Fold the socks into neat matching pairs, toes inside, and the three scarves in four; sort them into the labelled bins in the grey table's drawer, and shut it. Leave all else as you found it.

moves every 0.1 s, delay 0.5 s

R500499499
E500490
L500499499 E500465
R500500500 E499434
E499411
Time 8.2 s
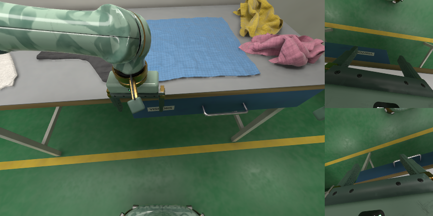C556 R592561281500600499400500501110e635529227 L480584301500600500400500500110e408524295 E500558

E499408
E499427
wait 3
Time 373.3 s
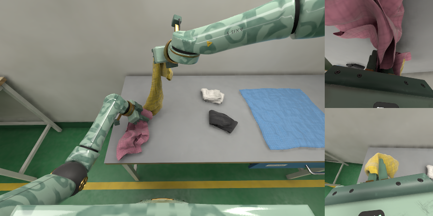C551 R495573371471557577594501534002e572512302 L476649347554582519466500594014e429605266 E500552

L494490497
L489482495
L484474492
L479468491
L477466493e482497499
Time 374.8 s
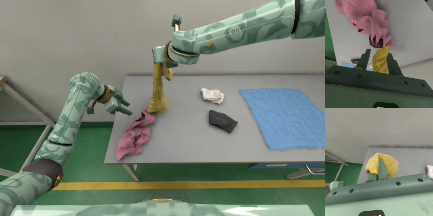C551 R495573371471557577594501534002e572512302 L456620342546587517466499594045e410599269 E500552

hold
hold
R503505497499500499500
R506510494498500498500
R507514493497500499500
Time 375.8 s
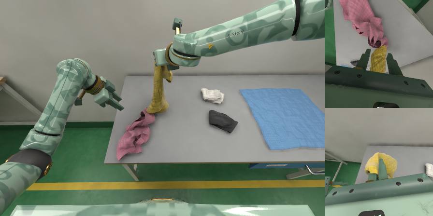C551 R497577369472560575594500534002e573513302 L451613342540590515466500594045e406595272 E500552

R510521488495500498500
R510522487494500498500
R510523486494500498500
R510523486494500497500
R510524485493500497500e501506501
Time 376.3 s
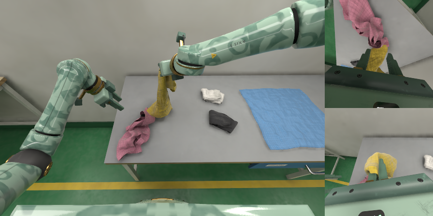C551 R502588364475567570594500534002e575515302 L451613341540590515466500594045e406595272 E500552

R510525484493500497500e501505501
R510524483493500497500e501505501
R511524482492500497500e501506501
R511524481491500497500e501506501
R511524480491500497500
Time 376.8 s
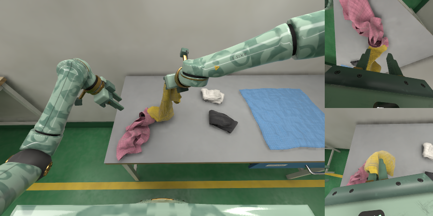C551 R508601357478576561594500534002e577519302 L451613342540590515466500594045e406595272 E500552

R510524480491500497500e508514500
R509524480491500497500e506518501
R508524480492500497500
R506524480492499497500
R503522482492499497500e500514501
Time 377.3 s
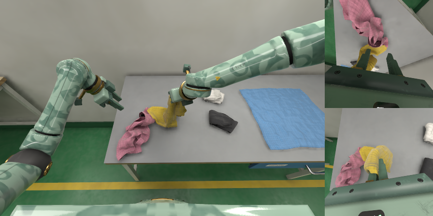C551 R514614347483586549594499534002e578523303 L451613341540590515466500594045e406595272 E500552

R502522482492500497500e500519501
R501522482492500497500
R500523483492500498500
R498521484493500498500
R497519485494500497500
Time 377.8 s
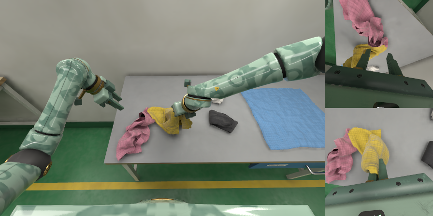C551 R518628336488593534594499535002e580532303 L451613341540590515466500594045e406595272 E500552

R497518486494500497500e493516501
R498518486494500498500e497520499
R497517488494500499500e496517499
R496515489495500498500
R496513490496500498500
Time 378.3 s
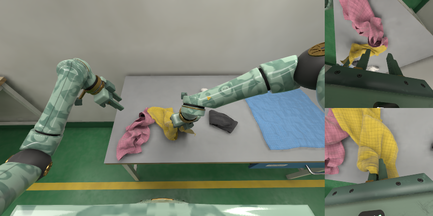C551 R517640327493598521594499535002e576540305 L451613341540590515466500594045e406595272 E500552

R496511491496500499500
R498506494
hold
hold
hold
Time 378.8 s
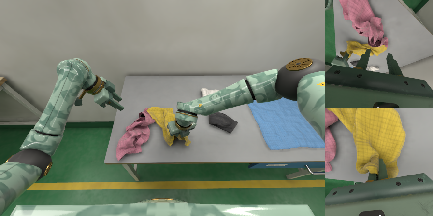C551 R515650321497599511594499535002e572549305 L451613342540590515466500594045e406595272 E500552

hold
R500500500500500500512
R500499500
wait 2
R500499500500500500521
hold
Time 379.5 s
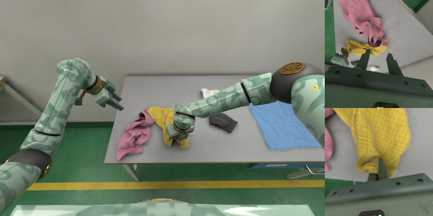C551 R515651319497600509594500535002e572550305 L451613342540590515466500594045e406595272 E500552

R501495500500500500505
R501489499
R501479499
R503466500
R505460499500499500500
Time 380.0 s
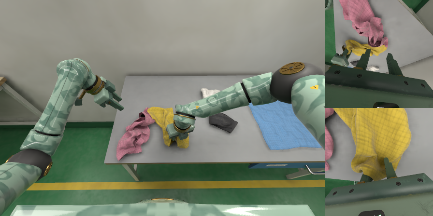C551 R515651320497600508594500535035e572550305 L451613342540590515466500594045e406595272 E500552

R507462499501498500500
R509466500502495501500
R512471500503490502500
R517476499504488503500
R523479498504488503500e529479486 L500499499500500501500
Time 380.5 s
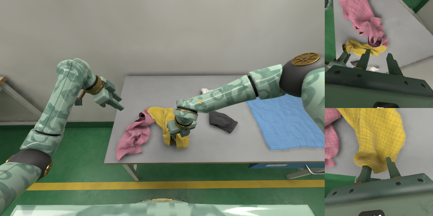C551 R516639320497600509594500535040e576540305 L451613342540590515466500594045e406595272 E500552

R527481497504488502500
R529483497504488502500e536491479
R530486496504489502500e543502474
R530489496504490502500e540509472
R529492497503491502500e535507472
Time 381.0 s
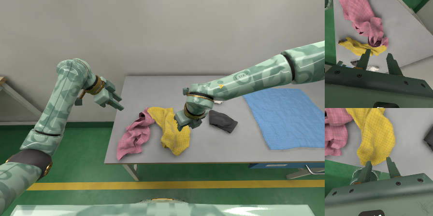C551 R523623319492599513587501548040e589527299 L451613342540590515466500594045e406595272 E500552

R526494497502493502500e530505473
R519496497502495501500e521508479
R509497500
hold
R500500500
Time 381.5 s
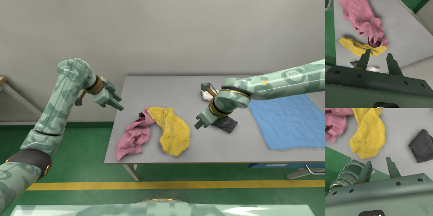C551 R539615318484597518575500566040e610527285 L450613342539591515466500594045e406595272 E500552

L500500500
B500498500
B500493500
B501484500
B501475500
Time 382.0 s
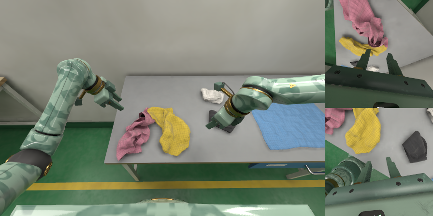C551 R546614317482597518571500571040e616529280 L450613341539591515466500594045e406595272 E500552

B502467501
B502461501
B502455501
B502450500
B502447500
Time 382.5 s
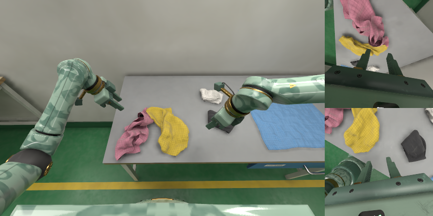C551 R546614317482597519571500571040e619529280 L451614342540591515466500594045e409595272 E500552

B503445501
B503444501
B503445501
B502448501
B502451500
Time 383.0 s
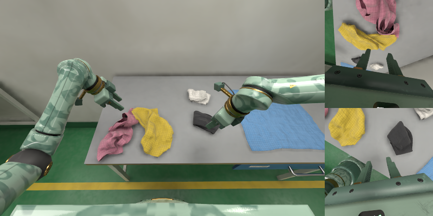C551 R546614317482597518571500571040e619529280 L451613342539591515466500594045e409595272 E500552

B502456500
B502463500
B501470500
B501478501
B501487501
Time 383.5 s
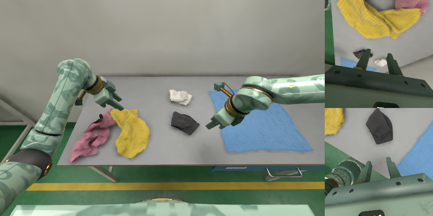C551 R546614317482597518571500571040e618529280 L450613341539591515466500594045e408595272 E500552

hold
hold
hold
hold
hold
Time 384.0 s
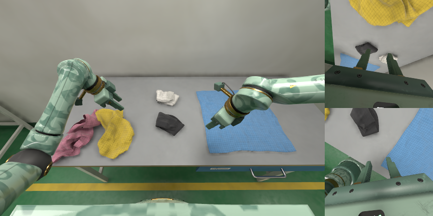C551 R546614317482597518571500571040e616529280 L450613342539591515466500594045e406595272 E500552

hold
hold
hold
hold
hold
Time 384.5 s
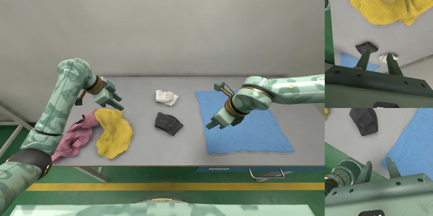C551 R546614317482597518571500571040e616529280 L450613342539591515466500594045e406595272 E500552

R500499500e501502499 L500499500e497502503
Re502504499 Le496504504
R500499499e502504499 Le496505504
Re502504499 L500498499e496504504
Re502506499 L500498499e495505505
Re502506499 Le494506507
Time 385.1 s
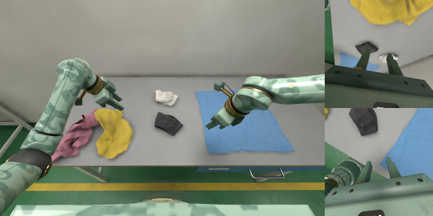C551 R546614317482597519571500571040e616529280 L451613342539591515466500594045e406595272 E500552

R500499500e503507499 Le493506507
Re503508498 Le492506508
Re503509499 Le492507509
Re503510499 Le491507510
Re503511498 Le491506510
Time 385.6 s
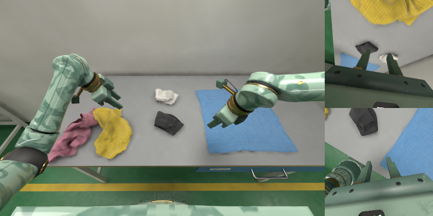C551 R546608315482597519571500570040e617527277 L450608340539591515466500594045e403593274 E500552

Re504512498 L500499500e491506511
R499499499e503512499 Le491506512
Re503512499 Le490506512
Re503513498 Le490506512
Re504514499 L500498499e490505512
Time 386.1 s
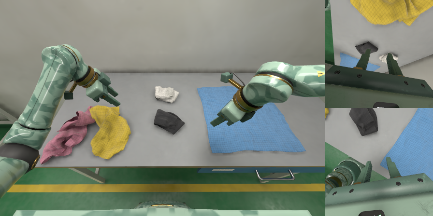C551 R546599312482597519571500570040e619523273 L450599337539591515465500594045e398587275 E500552

R500499499500499500500e503514499 Le491505512
Re503514499 Le491505512
Re503514500 Le491505512
Re502514500 Le492504512
Re502514501 Le492504512
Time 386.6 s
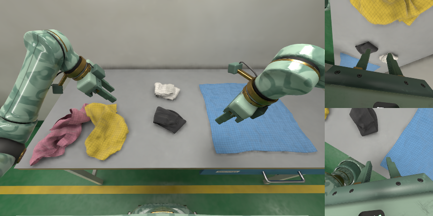C551 R546588308482597519571500570040e621520268 L450588332539591515465500594045e393580277 E500552

Re502515501 Le492504512
Re502516501 Le493504512
Re502516502 Le494504512
Re501515502 Le494504511
R500500499e501514502 Le494503511
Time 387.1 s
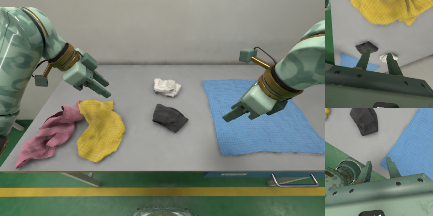C551 R546576302482597519571500571040e622516263 L450576327539591515465500594045e388570279 E500552

Re501515502 L500500500e495503511
Re501515503 Le496504511
Re500515503 Le496503511
Re500515504 Le496503511
Re500515504 L501500499e497504511
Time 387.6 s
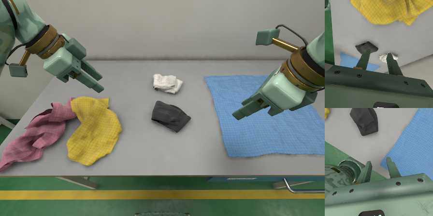C551 R546564296482597519571500570040e623512257 L450564321539591515465500594045e385560279 E500552

R500500500500499500500e500515504 Le497504510
Re499513504 Le497503509
R500500499e499511504 Le498503508
Re499509504 L500500499500501500500e499503506
Re499508503 Le499502505
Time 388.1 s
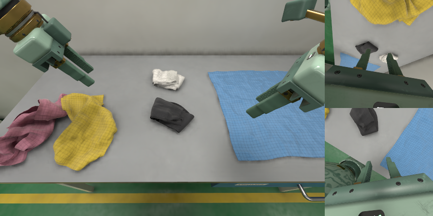C551 R546552290482597519571500570040e623509253 L450552314539591515465500594045e383550279 E500552

R500501500e499507503 L500501500e499502505
Re499506503 Le499502504
hold
Re500504502 Le500502502
R500501499
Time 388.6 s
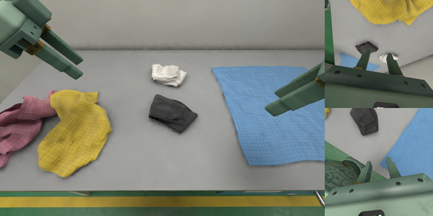C551 R546543284482597519571500571040e623505249 L451543309539591515466500594045e382542278 E500552

hold
R500500499
hold
hold
hold
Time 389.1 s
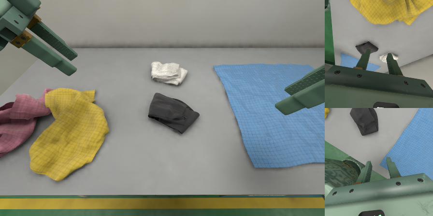C551 R546539282482597519571500571040e623504248 L451539307539591515466500594045e381539277 E500552

hold
E500495
E500479
E500459
E500450
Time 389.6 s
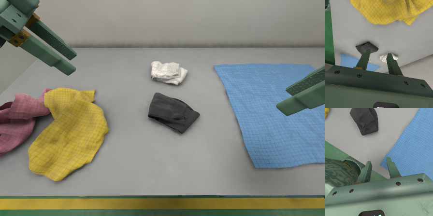C551 R546539282482597518571500571040e623504248 L451539307539591515466500594045e381539277 E500552

E500462
hold
hold
hold
hold
hold
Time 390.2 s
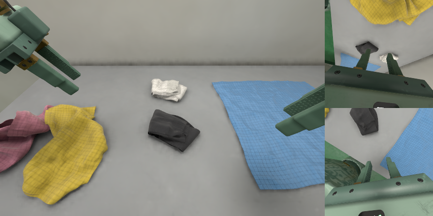C542 R546543280482597518571500571040e623507246 L450542305539591515466500594045e381542275 E500543

hold
L502500503501503500500
L504501507501505501500
L505501509501507501500e505498506
L506501509502508501500e505496506
L506501510503508502500e506496506
L507501511503509502500e506496506
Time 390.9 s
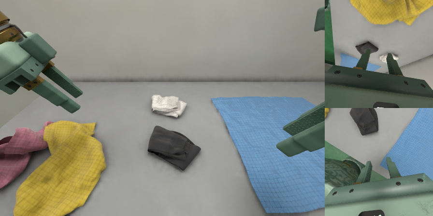C539 R546544280482597518571500571040e623508246 L451544305539591515466500594045e382544275 E500540

L507501511503510501500e507496506
L507502512502510501500e508497506
L508502512503510502500e510499508
L508503512503511502503e511500509
L509504514503512502500e512501509
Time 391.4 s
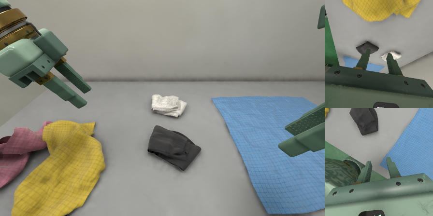C539 R546543279482597518571500571040e623508246 L454544310539591512480496598045e385541278 E500540

L509503514503512501500e512499508
L509503513504512501500e512499508
L509505513504512502500e514501509
L509505514503513502500e516502510
L510505514503513502500e516500509
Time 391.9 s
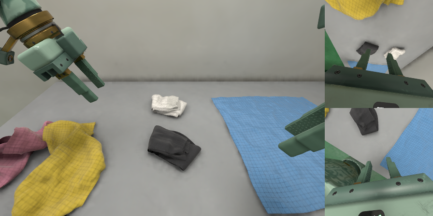C539 R546543279482597518571500571040e623508245 L458545317538592508501491600048e391540282 E500540

L510505514504513502500e514498507
L510505513504514502500
L510506513504514502500
L510507514504513502504e515499507
L510506513504513502500e514497506
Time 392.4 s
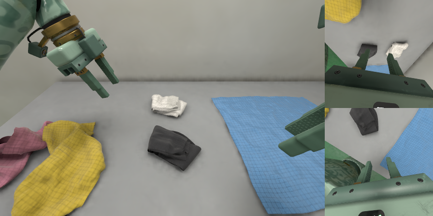C539 R546543279482597518571500571040e623508245 L463548325536593504526486596048e399540287 E500540

L510506512504514502500e515498506
L510506512504514502500e515499505
L510507512505513501500
L510507512505513501500
L510508511505514501500
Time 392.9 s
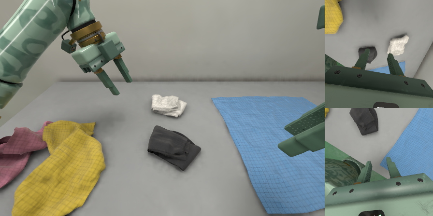C539 R546543279482597518571500571040e623508246 L469552333533594501551482584052e408540291 E500540

L510508511505514500500
L510509510504513500500
L510509510504512500500e514502503
L510509510505512501500
L509509510505512501500
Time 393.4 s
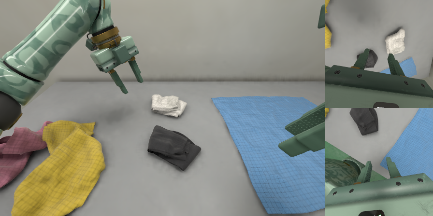C539 R546543279482597518571500571040e623508246 L474556340530595499572478566052e417541294 E500540

L509510509504512500500
L508510508504512500500
L508509508504511500500
L508509507504510501500
L508509506504510501500
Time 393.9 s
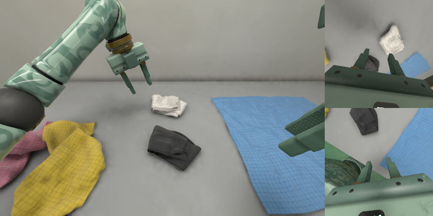C539 R546543279482597518571500571040e623508246 L480561346529596499586474544052e427544296 E500540

L507508506503510500500
L507508506503509500500
L507507505503508500500
L506507505503508500500
L505506504503507500500
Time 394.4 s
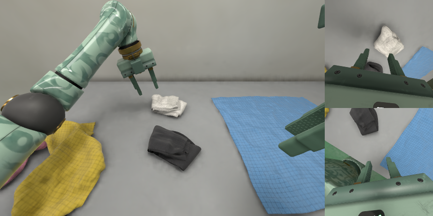C539 R546543279482597518571500571040e623508246 L484567351528596499594473522052e435547296 E500540

L505505503503506500500
L503503501
L501501500
hold
hold
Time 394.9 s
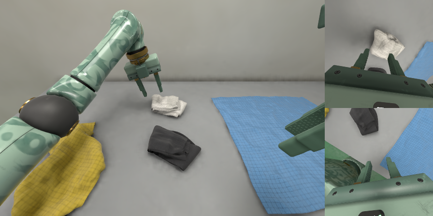C539 R546543279482597518571500571040e623508246 L488571354528596499596472504052e441547296 E500540

hold
hold
L500504499
L500509499
L501512499
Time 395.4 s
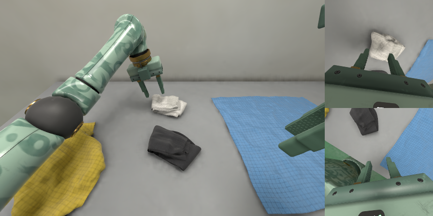C539 R546543279482597518571500571040e623508246 L489573355528596500596472500052e442548296 E500540

L501513499
L501514499500501501500
L501514499
L501513499
L501510499
L500505499
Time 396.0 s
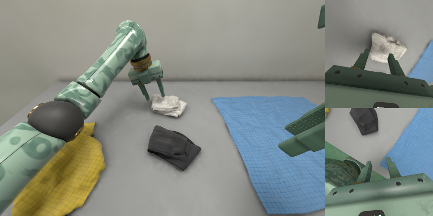C539 R546543279482597518571500571040e623508246 L489578354528596500596472500052e442552295 E500540

L500501499
hold
hold
hold
L500501499
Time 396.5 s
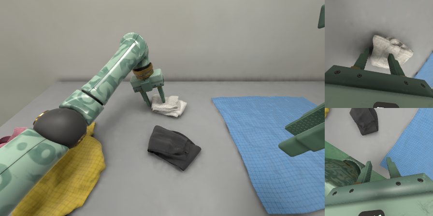C539 R546543279482597518571500571040e623508246 L490584354527596500596473499052e442555295 E500540

L500502499
L500502500
L500501500
hold
L500501499
hold
L500501500
L500501500
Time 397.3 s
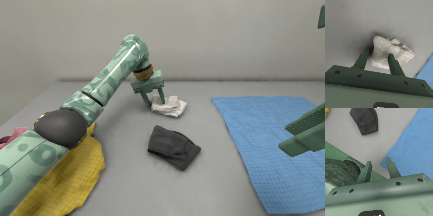C539 R546543279482597518571500571040e623508246 L490585354527596500596473499052e442556294 E500540

L500501499500500500495
L501501499
L501501499500500500494
L502501499
L502502500500500500493
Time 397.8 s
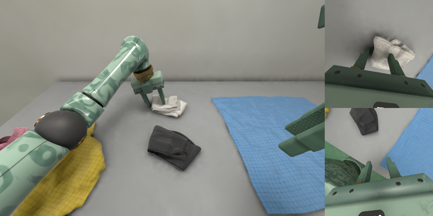C539 R546543279482597518571500571040e623508246 L490586354527596500596473499052e442556294 E500540

L502501499
L502501499500500501497
L502502499
L502502499500500500493
L502502499
